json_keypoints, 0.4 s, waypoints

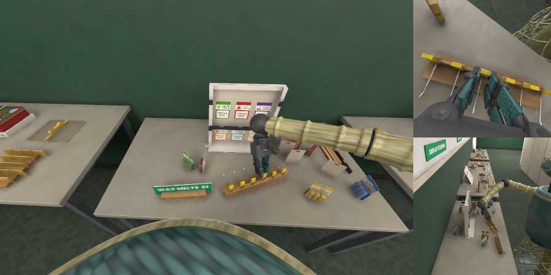R 598 47 73, -28 -36 -89, -79 61 0, 19. Base. Head 33 45. Camera 119 44 696, 59 39 -71, 55 -84 0
{"arm": {"points": [631.7, 90.1, 180.2, 613.6, 34.8, 73.5, 582.6, 58.9, 73.5]}, "base": [0.0, 0.0, 0.000], "head": [0.581, 0.783]}

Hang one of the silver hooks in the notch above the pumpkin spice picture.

{"arm": {"points": [641.7, 91.6, 253.3, 599.4, 53.1, 146.5, 585.2, 83.2, 146.4]}}
